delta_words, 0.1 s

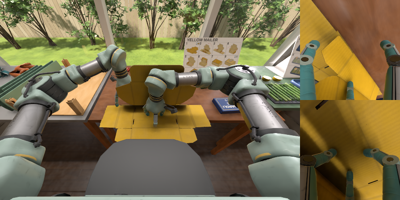R 26 456 308, -1 100 1, -87 0 -50, 69, tips 0 -43 147, 37 21 146, -37 20 147. L -113 414 409, 14 99 -8, 3 7 100, 142, tips 0 82 146, 71 -41 147, -72 -41 146. Base. Head 0 46. Camera 1218, 0 72 69, 100 0 0

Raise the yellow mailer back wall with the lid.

R right 2 down 14 near 1 tipright 1 open 9t500500500i505503502m495506501 L right 1 down 5 near 2 tipleft 1i500500500m502498500
